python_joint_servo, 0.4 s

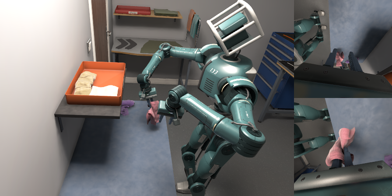R joints 85 33 -106 93 -76 78 -33, 403 -122 188, -33 7 -94, 94 1 -33, 9. L joints 110 77 -100 127 -73 76 -46, 366 241 373, 12 -33 -94, 99 -8 15, 38. Torso joints 492. Base. Camera 506 1023 1028, -5 -83 -56, -100 2 6
right.servo_j([1.490, 0.568, -1.851, 1.626, -1.322, 1.360, -0.579])
right.gripper.move(0.009)
left.servo_j([1.927, 1.339, -1.737, 2.217, -1.274, 1.331, -0.803])
left.gripper.move(0.038)
torso.move(0.492)
base.move(0.000, 0.000, 0.000)

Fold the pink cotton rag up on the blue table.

right.servo_j([1.509, 0.579, -1.849, 1.657, -1.342, 1.350, -0.556])
right.gripper.move(0.005)
left.servo_j([1.728, 1.345, -1.904, 2.158, -1.257, 0.931, -0.962])
left.gripper.move(0.034)
